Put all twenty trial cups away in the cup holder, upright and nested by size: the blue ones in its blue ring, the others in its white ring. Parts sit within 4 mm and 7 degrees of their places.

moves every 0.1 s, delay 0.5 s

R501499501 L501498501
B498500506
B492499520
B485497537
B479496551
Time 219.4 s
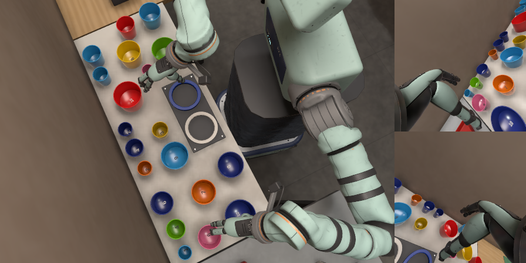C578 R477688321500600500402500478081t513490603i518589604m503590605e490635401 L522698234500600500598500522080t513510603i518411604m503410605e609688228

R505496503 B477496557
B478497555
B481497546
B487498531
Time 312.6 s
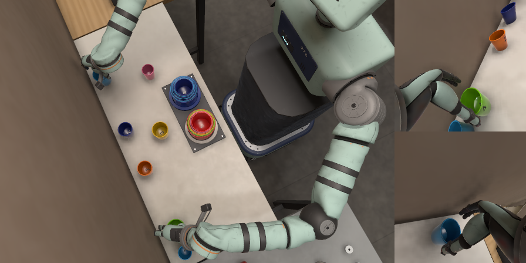C578 R412744355500600500411500546073t513496604i517582605m503582605e475675402 L482743225500600501600500504079t513507604i517415605m503415605e578704235

hold
R501499502 L500498502
hold
R501498502
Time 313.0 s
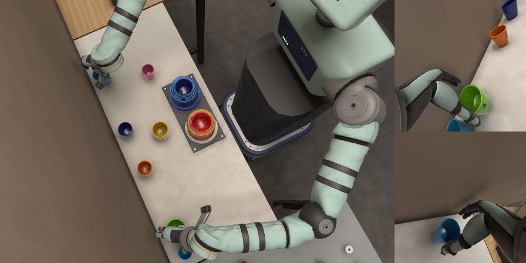C578 R412744355500600500411500546073t513496604i517582605m503582605e475675402 L482744224500600500600500504079t513507604i517415605m503415605e578704235

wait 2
R501506501t500505500i500495500m500495500
R501513501
R501512501t500505500i500495500m500495500
R501508501t500505500i500495500m500495500
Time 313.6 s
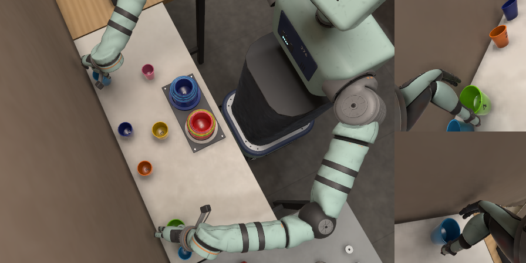C578 R412744355500600500411500546073t513496604i517582605m503582605e475675402 L482744224500600500600500504079t513507604i517415605m503415605e578704235

R502503501t500505500i500495500m500495500
Rt500505500i500495500m500495500
Rt500504500i500495500m500495500
Rt500504500i500495500m500495500
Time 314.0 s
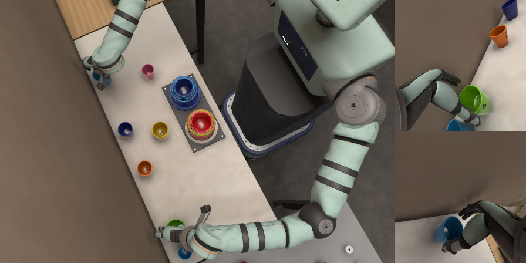C578 R411749355501600500411500546063t513501605i517577605m503577605e475678402 L482744224500600500600500504079t513507604i517415605m503415605e578704235

Rt500504500i500495500m500495500 L501498501
Rt500499500i500501500m500495500
R501497501t500503500i500499500m500499500
R502489500t500508500i500496500
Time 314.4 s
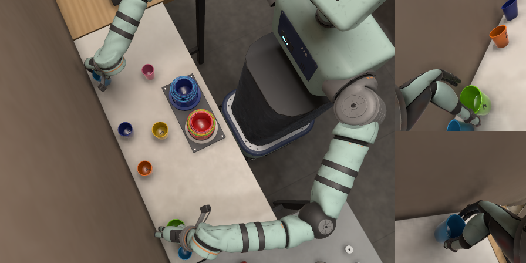C578 R412750355500600500411500546053t513506605i517572605m503572605e475678402 L482744225500600500600500504079t513507604i517415605m503415605e578704235

R506481500500499501500t500513499i500493499m500498499
R517478498500492501500
R529477496500485500500t500512499i500492499m500495499
R536479495500482499500
R540481493500481499500
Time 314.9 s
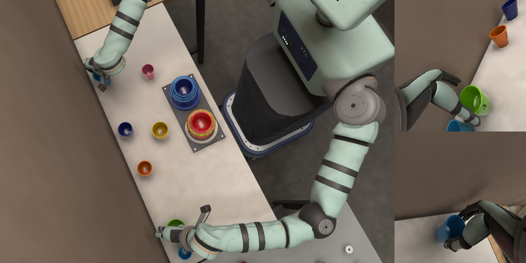C578 R412750355500600500411500546051t513506605i517570605m503568606e475678402 L482744224500600500600500504079t513507604i517415605m503415605e578704235

R541482493500481499500
R540482493500481499500
R541482492500481499500
R541482492500481499500
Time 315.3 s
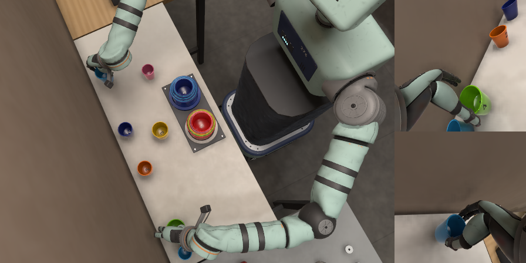C578 R418741354499600500406499535048t513509604i518569605m503568605e475670408 L482744224500600500600500504079t513507604i517415605m503415605e578704235

R541482493500482499500
R541482493500482499500
R541482492501481499500
R541483492501481499500
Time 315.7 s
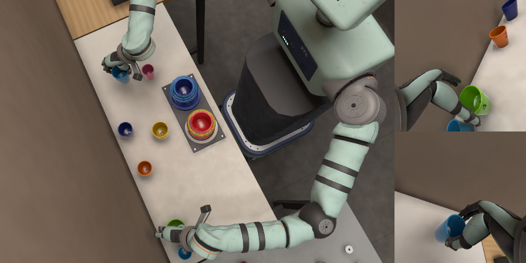C578 R436733350499600500400499507047t513509604i518569605m503568605e477662417 L482744224500600500600500504079t513507604i517415605m503415605e578704235

R542484492500481499500
R542487492500481499500
R542493493500481499500
R540499493500481499500
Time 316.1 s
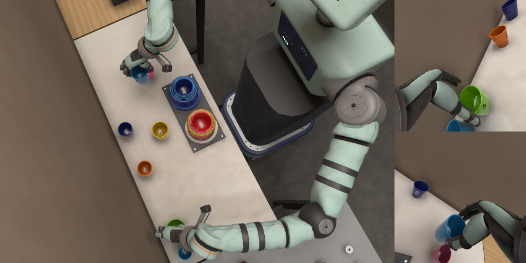C578 R453726346499600499402499479047t513509604i518569605m503568605e480656423 L482744225500600500600500504079t513507604i517415605m503415605e577704235

R534502494500481499500
R526502495500482499500
R514501498500489499500
R505500500500496499500
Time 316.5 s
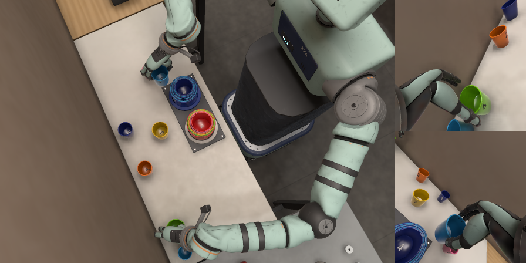C578 R474720342499600500414499449047t513509604i518569605m503568605e482652425 L482744225500600500600500504079t513507604i517415605m503415605e577704235

hold
hold
R500504500t501508500i499494500m500496500 L501506501t500497500i500502500m500502500
R500511499499500500500t500503500i500498500m500499500 L501513502t500495500i500505500m500504500
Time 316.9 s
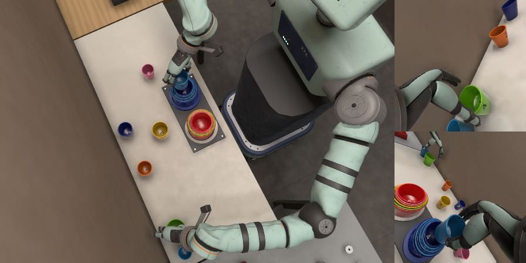C578 R486720340499600500429499430047t513509604i518569605m503568605e482652425 L482744224500600500600500504079t513507604i517415605m503415605e577704235

R500518499t500499500i500501500m500501500 L500512502t500495500m500504500
R501523500t500499500i500502500m500502500 L501508501t500496500i500504500m500504500
R501523501i500501500 Lt500496500i500504500m500505500
R501520502 L501499501t500496500i500504500
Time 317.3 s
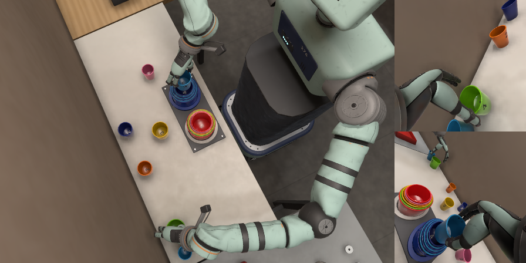C578 R487721339500600500431500427047t513509604i518569605m503568605e482653424 L482744224500600500600500504079t513507604i517415605m503415605e577705236

R501514502 Lt500496500i500504500m500505500
R501508501 Lt500496500i500504500m500505500
R501503501t500501500 Lt500496500i500504500m500505500
Lt500496500i500504500m500505500
